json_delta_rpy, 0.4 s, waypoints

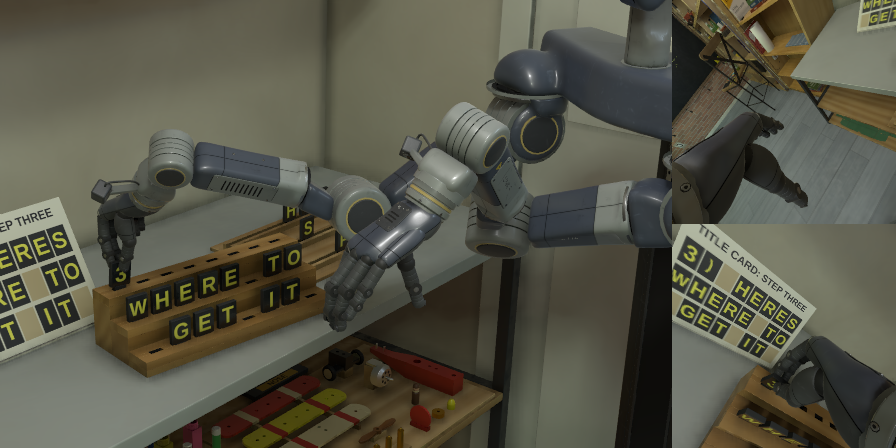R 696 -408 147, 3 -7 -100, 32 -94 8, 3, tips 15 35 124, 24 53 125, 7 53 125, -10 43 56, -22 42 51. L 505 114 261, 0 0 -100, -100 0 0, 96, tips 15 12 123, 21 -106 124, 4 -106 125, -13 -107 122, -28 -104 102. Base. Camera 1078 1220 843, -40 -85 -36, -91 42 2

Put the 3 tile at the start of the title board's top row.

{"right": {"position": {"x": 0.0, "y": 0.0, "z": -6.0}, "rotation": {"roll": 0.0, "pitch": -0.1, "yaw": -0.5}, "grip": 0.00, "thumb": {"thumb_x": 0.2, "thumb_y": 16.5, "thumb_z": -5.4}, "index": {"index_x": -1.4, "index_y": -6.5, "index_z": -2.6}, "middle": {"middle_x": -1.6, "middle_y": -10.9, "middle_z": -5.9}, "ring": {"ring_x": -0.1, "ring_y": -0.6, "ring_z": 0.4}, "little": {"little_x": 0.3, "little_y": 0.1, "little_z": 0.0}}, "left": {"position": {"x": -0.7, "y": 0.2, "z": 0.5}}, "base": {"forward": 0.1, "left": -0.1, "turn_left": 0.1}}
